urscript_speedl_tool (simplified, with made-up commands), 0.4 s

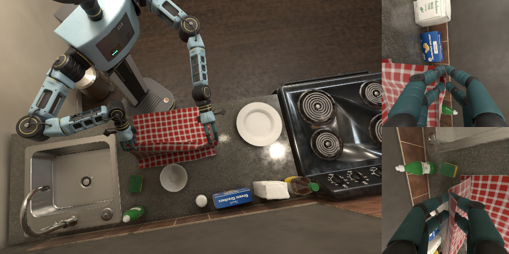R -290 993 111, 9 78 -62, -12 62 77, 0, tips 18 0 130, 19 11 133, -19 12 131, -19 0 128. L 95 985 155, 25 32 -91, -2 -94 -34, 0, tips 19 4 132, 19 -6 132, -19 -6 132, -19 7 133. Camera 2153, -1 98 21, 100 1 0

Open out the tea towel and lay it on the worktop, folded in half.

right: speedl(in_tool([0.002, 0.088, 0.009, -0.16, 0.00, 0.00]), a=5)
right: rq_move(255)
right: set_thumb([0.000, 0.000, 0.000])
right: set_index([0.000, 0.000, 0.000])
right: set_middle([0.000, 0.000, 0.000])
right: set_ring([0.000, 0.000, 0.000])
left: speedl(in_tool([0.001, -0.082, -0.046, 0.21, -0.06, -0.04]), a=5)
left: rq_move(255)
left: set_thumb([0.000, 0.000, 0.000])
left: set_index([0.000, 0.000, 0.000])
left: set_middle([0.000, 0.000, 0.000])
left: set_ring([0.000, 0.000, 0.000])
